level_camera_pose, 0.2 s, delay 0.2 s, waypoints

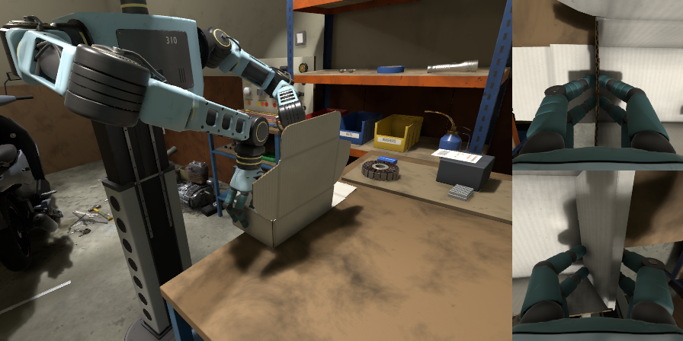R -43 373 589, -9 99 -8, -73 -12 -67, 29, tips 18 -23 130, 19 23 130, -19 23 130, -19 -21 129. L 135 368 714, 21 95 -22, -73 0 -69, 0, tips 17 7 131, 19 -7 129, -19 -7 129, -19 7 129. Base. Camera 1257, -2 39 92, 100 6 0
R489593397491599492427488433029t500500500i500500500m500500500r500500500 L534592428521595478427500431000t500500500i500500500m500500500r500500500 B500500500

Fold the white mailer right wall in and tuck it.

R488594397487598488428482433007t500511497i500485495m500484495r500515495 Lt500490496i500514493m500518490r500482490 B500500501
